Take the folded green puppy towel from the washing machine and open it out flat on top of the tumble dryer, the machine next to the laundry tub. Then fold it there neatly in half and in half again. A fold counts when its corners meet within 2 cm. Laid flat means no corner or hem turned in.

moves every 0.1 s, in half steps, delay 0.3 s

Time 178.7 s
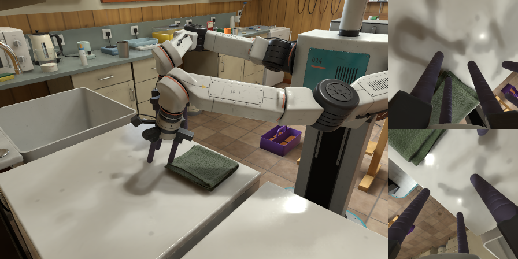C528 R475610456500599489443491418094e501545558 L471614420472594519476474593059e587567405

R452500476484468493500 L520458480
R454504471484468493500 L516474485
R457508465483468494500 L509488495
R458510461483468494497
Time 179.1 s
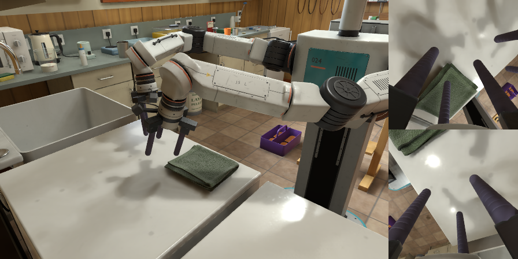C528 R463610453513597480464485408091e500547555 L474604416471594519476474593081e589565401

R460510458483468494500e484522429
R464510458482470496500
R477506472487478499500
R491500487494488499500 L506496501
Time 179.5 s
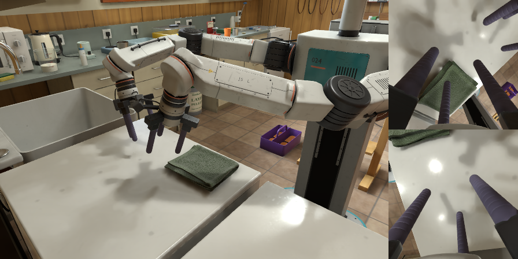C528 R452612446525593472487474404091e497548544 L475602415472594519476474593081e590563400

R500496496
hold
hold
hold
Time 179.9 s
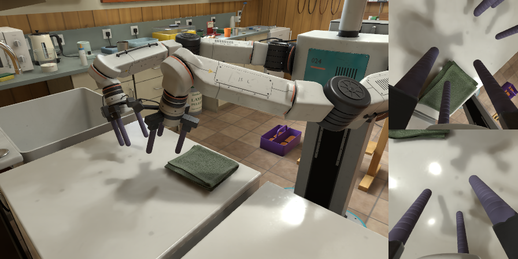C528 R447613440532590469500467406088e494552533 L475602415472594519476474593081e590563399

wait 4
L506498501
hold
R503498499
hold
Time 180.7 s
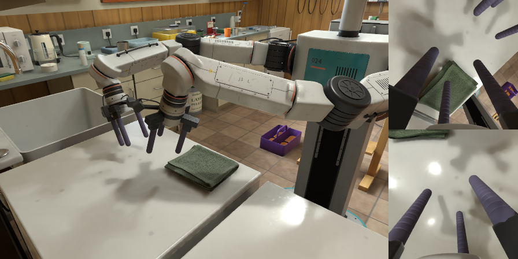C528 R447613440531590469500467406088e494552533 L475602415472594519476474593081e590563399

R503492508501502503500 L519492493499498497500
R504478520506504505500 L547482484498494495500
R504456539513510510500 L574470472495488491504e529506445
R508434561519516515500 L593464463495486487500e539496438
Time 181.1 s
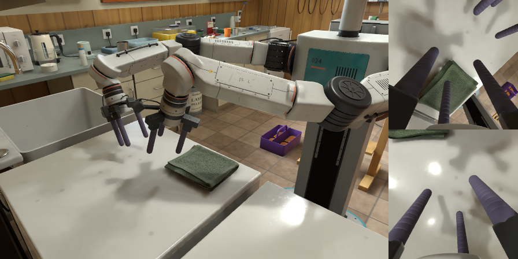C528 R447613440531590469500467406088e494552533 L476602415472594519475474593081e590564399

R507422578523518517503 L602460463494484484504e546484437
R504420583526520516500 L603460461495484482500e546474442
R504422583528520517505 L601460460495484482500
R503422580528520517500 L602462458493484481500e550460452
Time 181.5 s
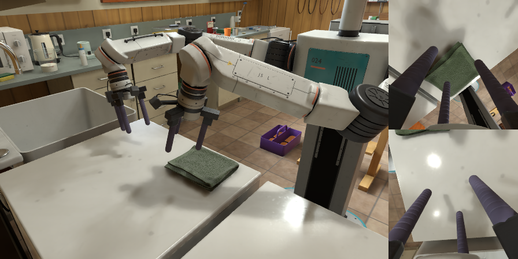C528 R448603451520595477493478403088e496546541 L492596408478597513465480592087e598564386

R504430570524516515500 L604460459493484481504
R504450550517512510500 L604460459495482482500
R503470528511506505500 L596462462495484482500e552444467
R504488511505502502500 L580470468496488485500e544454476
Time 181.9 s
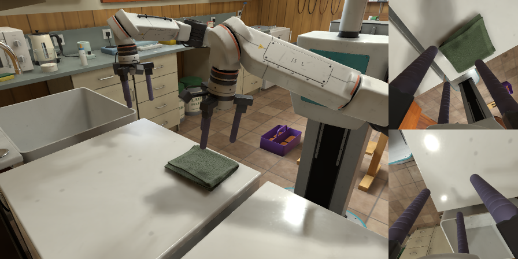C528 R448586468504600493480494402093e501540552 L514588399488599505452490587091e611557372

L556478479498490490500e528468486
R502500501 L526490490
hold
hold
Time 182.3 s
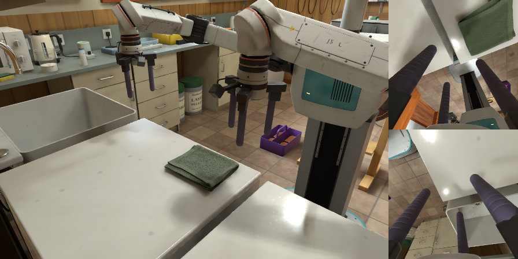C528 R448581473500600499476499403093e502536554 L533581391498600500442499581091e624546363

hold
hold
L504498500
R504496500
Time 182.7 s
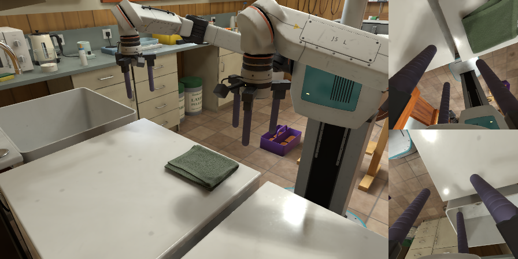C528 R448581474500600500476500403093e502536554 L534580391499600500441500581091e625544362

R504496500
R504496500
hold
hold
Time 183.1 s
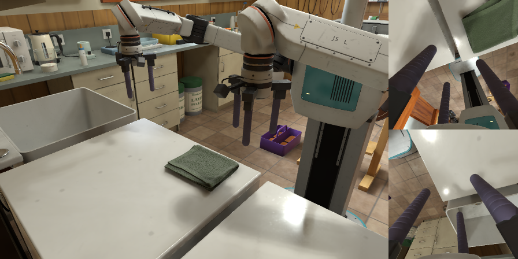C528 R448581473500600500476500403093e502536554 L535580391500600500441500581091e626544362

hold
hold
hold
hold
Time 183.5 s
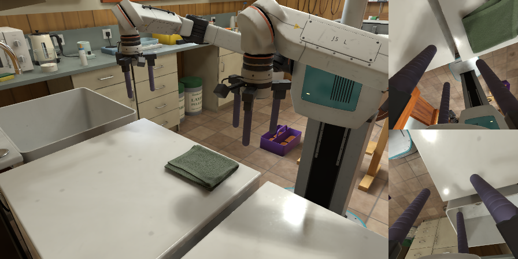C528 R448581473500600500476500403093e502536554 L535580391500600500441500581091e626544362

done
